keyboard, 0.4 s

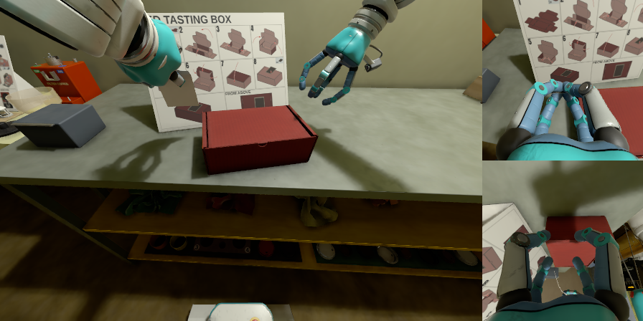R 180 146 400, -45 89 -8, -51 -33 -80, 52, tips 0 -33 124, 33 0 123, 0 33 123, -32 0 123. L -137 83 337, -11 48 87, 67 -61 42, 0, tips 0 6 122, 6 0 122, 0 -7 122, -7 0 122. Base. Head 0 43. Camera 269, 0 68 73, 100 0 0

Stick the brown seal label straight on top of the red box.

L> d80 q2 thumb -1 -1 1
